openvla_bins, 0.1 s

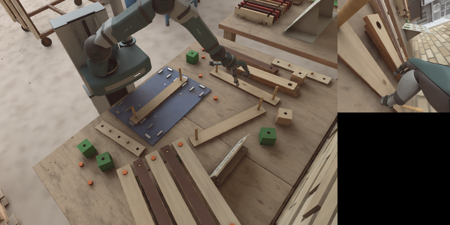R 392 -173 1164, 39 82 42, 79 -54 30, 46, tips 15 5 124, 15 89 125, 6 43 74. Base. Camera 1738, -12 -62 -77

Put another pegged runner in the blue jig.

129 131 133 128 128 128 123 128 128 128 128 128 128 128 128 128 128 128 128
